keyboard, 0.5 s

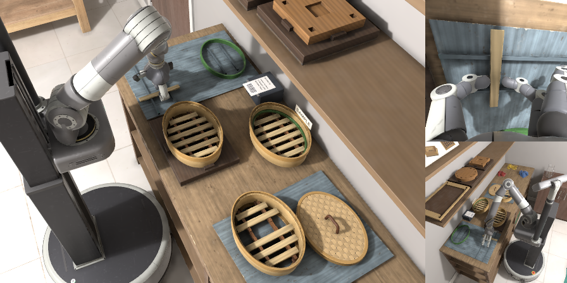R -229 1285 1257, -5 99 11, -44 -13 89, 23, tips 0 -24 158, 30 121 160, 0 22 160, -30 123 159. Base. Camera 2134, 0 79 61, 100 0 0

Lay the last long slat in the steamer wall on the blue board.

> f6 index 0 -2 1
